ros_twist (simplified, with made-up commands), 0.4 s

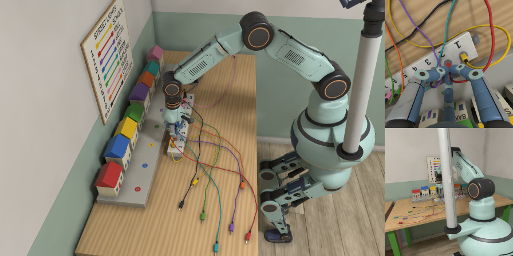R 553 125 832, 2 1 -100, 86 50 2, 3, tips 0 -7 145, 9 4 146, -9 5 146. Base. Camera 327 1078 1790, 11 -71 -69, -99 -13 -2

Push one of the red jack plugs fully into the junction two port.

twist: {linear: {x: -0.002, y: -0.002, z: -0.006}, angular: {x: 0.00, y: 0.00, z: 0.00}}
gripper: {position: 0.000}
thumb: {thumb_x: 0.000, thumb_y: 0.000, thumb_z: 0.000}
index: {index_x: 0.000, index_y: 0.000, index_z: 0.000}
middle: {middle_x: 0.000, middle_y: 0.000, middle_z: 0.000}
cmd_vel: {linear: {x: 0.000, y: 0.000}, angular: {z: 0.000}}
